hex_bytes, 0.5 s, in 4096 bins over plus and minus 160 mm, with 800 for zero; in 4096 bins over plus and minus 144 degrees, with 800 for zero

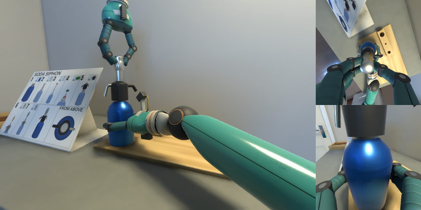R -126 117 407, -77 17 61, 62 0 78, 69, tips 0 -44 145, 12 42 146, -12 43 146. L -118 -80 405, -1 100 -1, 77 1 64, 20, tips 0 18 145, 12 -19 146, -12 -19 146. Base. Head 23 8. Camera 196, 0 15 99, 100 0 0

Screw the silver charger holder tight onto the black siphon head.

8008008008008008009148008008008008008008008008007D67F0805800802B78F57800800800800800800800800800800800800800800
